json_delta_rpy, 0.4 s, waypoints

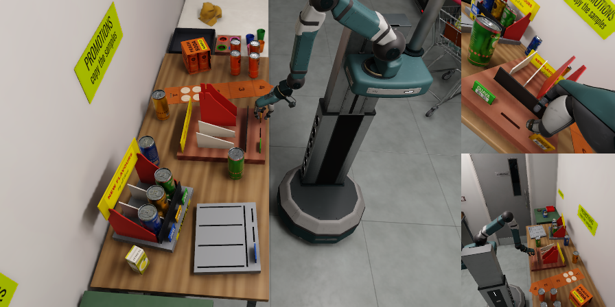R 81 -454 1011, 4 -7 -100, -4 -100 7, 10, tips 15 29 124, 15 65 125, 6 43 74. Base. Camera 1170 -583 2110, -62 -1 -78, -1 100 -1

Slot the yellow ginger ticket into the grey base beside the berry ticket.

{"arm": {"position": {"x": 1.2, "y": 0.0, "z": -0.3}, "rotation": {"roll": -0.1, "pitch": 0.2, "yaw": 0.5}, "grip": 0.11, "thumb": {"thumb_x": 0.1, "thumb_y": -0.5, "thumb_z": 0.0}, "index": {"index_x": -0.1, "index_y": 0.0, "index_z": 0.0}, "middle": {"middle_x": -0.8, "middle_y": 0.1, "middle_z": -0.4}}, "base": {"forward": -37.2, "left": -0.1, "turn_left": 0.4}}
